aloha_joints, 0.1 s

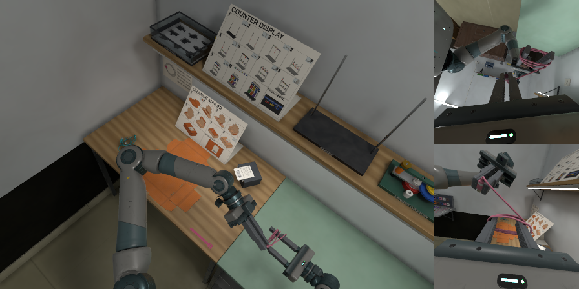R joints 34 12 -11 121 92 -76 154, 521 21 1240, 4 100 -5, 100 -4 2, 52. L joints 104 52 -86 123 144 -41 -19, 452 18 1323, -14 -90 -41, 93 2 -37, 11. Torso joints 790. Base. Camera 68 47 2308, 49 30 -82, 64 -76 11
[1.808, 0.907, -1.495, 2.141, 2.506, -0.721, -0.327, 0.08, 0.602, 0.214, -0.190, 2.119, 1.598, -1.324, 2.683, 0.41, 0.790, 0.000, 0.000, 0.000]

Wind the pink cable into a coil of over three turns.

[1.585, 0.978, -1.486, 2.279, 2.550, -0.531, -0.390, 0.00, 0.584, 0.200, -0.178, 2.116, 1.611, -1.308, 2.682, 0.42, 0.789, 0.000, 0.000, 0.000]
